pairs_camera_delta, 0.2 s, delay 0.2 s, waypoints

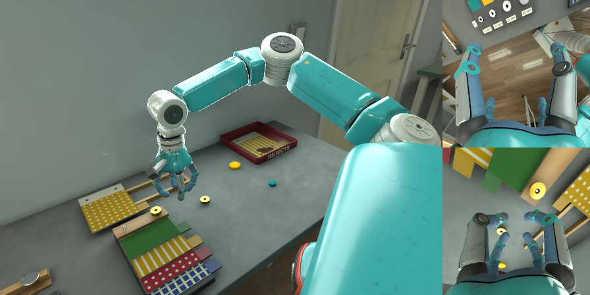R -108 105 704, 3 87 50, -40 -45 80, 39, tips 0 -26 123, 27 0 123, 0 26 123, -26 0 123. L -296 137 183, 4 87 50, 48 -45 75, 126, tips 0 73 123, 73 0 123, 0 -73 123, -73 0 123. Base. Camera 519, -4 -87 -50

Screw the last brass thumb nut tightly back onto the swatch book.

R: position x=+50 y=-13 z=+39 rotation rx=-1.0 ry=-40.4 rz=-23.7 grip=-1 thumb thumb_x=+0 thumb_y=+0 thumb_z=+0 index index_x=+1 index_y=+0 index_z=+0 middle middle_x=+0 middle_y=+0 middle_z=+0 ring ring_x=-1 ring_y=+0 ring_z=-1 | L: position x=+0 y=+0 z=+1 rotation rx=+0.1 ry=+0.0 rz=+0.0 | base forward=+0 left=+0 turn_left=+0.0
